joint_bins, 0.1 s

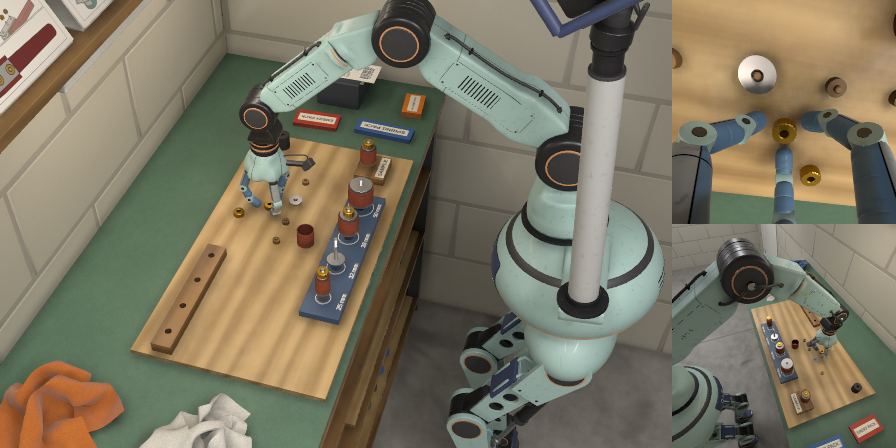R joints -2 45 82 0 46 -67, 570 19 28, -1 0 -100, 36 93 0, 37, tips 0 -27 146, 23 13 146, -23 13 146. Torso joints 287. Base. Camera 49 1290 1268, 20 -69 -69, -96 -28 0

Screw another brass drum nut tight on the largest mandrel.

128 128 128 128 128 128 63 128 125 129 132 130 130 124 130 130 128 128 128 128
